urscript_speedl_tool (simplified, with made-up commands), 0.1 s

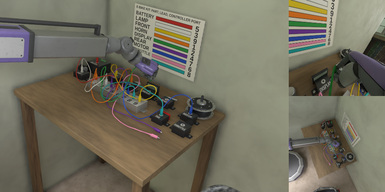R 74 534 1176, 9 89 45, 99 -3 -15, 0, tips 15 39 121, 17 61 122, 7 32 69, -8 28 64, -17 31 56. Base. Camera 663, 4 48 88, 100 -9 0

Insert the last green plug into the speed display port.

speedl(in_tool([-0.033, -0.009, 0.125, 0.01, 0.14, 0.11]), a=5)
rq_move(255)
set_thumb([0.000, 0.000, 0.000])
set_index([0.000, 0.000, 0.000])
set_middle([0.000, 0.000, 0.000])
set_ring([0.000, 0.000, 0.000])
set_little([0.000, 0.000, 0.000])
set_base([0.000, 0.000, 0.00])
